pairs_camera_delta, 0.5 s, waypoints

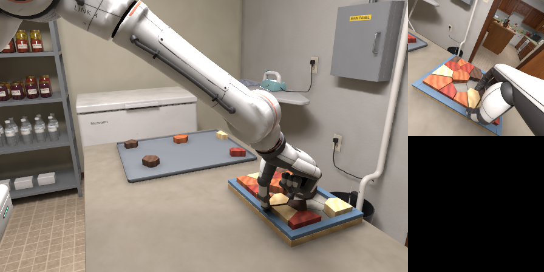R 189 157 747, -6 88 47, 90 -16 41, 36, tips 21 28 177, 21 107 178, 9 64 91, -15 60 82, -31 59 74. Base. Camera 1283, -2 -95 -32

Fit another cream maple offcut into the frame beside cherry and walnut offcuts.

position x=+0 y=+0 z=+1 grip=+1 thumb thumb_x=+0 thumb_y=-1 thumb_z=+0 index index_x=+0 index_y=+1 index_z=+0 middle middle_x=+0 middle_y=+0 middle_z=+0 ring ring_x=+0 ring_y=+0 ring_z=+0 little little_x=+1 little_y=+0 little_z=+0 | base forward=+0 left=+0 turn_left=+0.0
